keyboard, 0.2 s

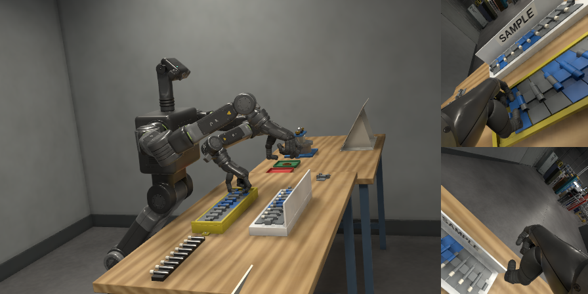R 167 349 1555, 0 100 0, 98 0 -19, 21, tips 17 22 106, 17 73 107, 6 44 74, -10 40 66, -22 39 60. L 18 549 1920, -1 100 -1, -94 0 35, 8, tips 18 -30 107, 19 -62 108, 6 -45 62, -10 -42 56, -22 -42 51. Base. Camera 580, -2 18 98, 99 11 0

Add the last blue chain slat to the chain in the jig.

L> a1 f1 s2 x1 thumb -1 6 2 index -1 -8 3
